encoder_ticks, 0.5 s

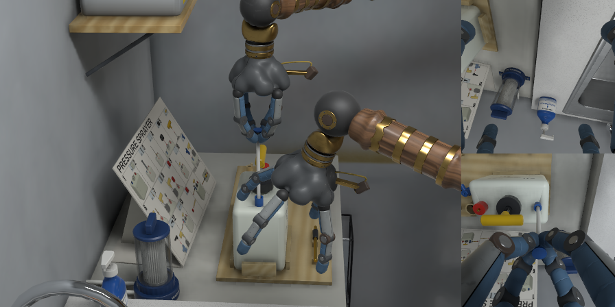R joints -20 70 -74 68 65 -94 13, 557 357 362, 1 3 -100, 34 94 3, 2, tips 0 -9 179, 11 0 179, 0 13 180, -11 1 179. L joints -49 -51 69 132 44 -81 -10, 402 543 268, 36 5 -93, -91 23 -34, 195, tips 0 110 179, 110 0 179, 0 -110 179, -110 0 179. Torso joints 637. Base. Camera -190 1672 1084, 47 -76 -45, -86 -52 -3
1821,2842,1204,2817,2784,975,2200,2,0,-9,179,11,0,179,0,13,180,-11,1,179,1496,1472,2834,3552,2546,1121,1938,195,0,110,179,110,0,179,0,-110,179,-110,0,179,637,0,0,2048

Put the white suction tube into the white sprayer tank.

1812,2807,1179,2775,2762,1030,2180,0,0,2,172,-3,1,170,-1,-6,168,4,2,170,1495,1472,2836,3552,2547,1120,1939,195,0,110,179,110,0,179,0,-110,179,-110,0,179,636,0,0,2048
